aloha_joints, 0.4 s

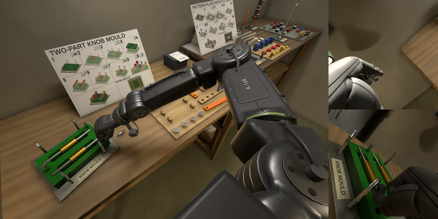R joints 93 49 -117 111 72 -14 12, 501 -74 61, 13 23 -96, 49 83 27, 0, tips 29 54 86, 17 36 53, 4 34 54, -8 31 49, -19 32 46. L joints -6 118 24 110 103 -63 33, 476 343 345, 0 0 -100, -100 0 0, 81, tips 13 10 103, 18 -89 104, 3 -90 105, -11 -90 102, -24 -88 86. Torso joints 669. Base. Head -38 46. Camera 116 -49 540, 55 -43 -72, -62 -78 0
[-0.105, 2.067, 0.426, 1.920, 1.803, -1.101, 0.577, 1.00, 0.013, 0.010, 0.103, 0.018, -0.089, 0.104, 0.003, -0.090, 0.105, -0.011, -0.090, 0.102, -0.024, -0.088, 0.086, 1.619, 0.852, -2.037, 1.929, 1.258, -0.246, 0.212, 0.00, 0.029, 0.054, 0.086, 0.017, 0.036, 0.053, 0.004, 0.034, 0.054, -0.008, 0.031, 0.049, -0.019, 0.032, 0.046, 0.669, 0.000, 0.000, 0.000, -0.669, 0.797]

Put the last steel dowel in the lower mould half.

[-0.105, 2.067, 0.426, 1.920, 1.803, -1.101, 0.577, 1.00, 0.013, 0.010, 0.103, 0.018, -0.089, 0.104, 0.003, -0.090, 0.105, -0.011, -0.090, 0.102, -0.024, -0.088, 0.086, 1.575, 0.825, -2.041, 1.883, 1.248, -0.213, 0.200, 0.00, 0.029, 0.055, 0.085, 0.017, 0.036, 0.053, 0.004, 0.033, 0.054, -0.008, 0.032, 0.049, -0.018, 0.032, 0.046, 0.669, 0.000, 0.000, 0.000, -0.668, 0.797]
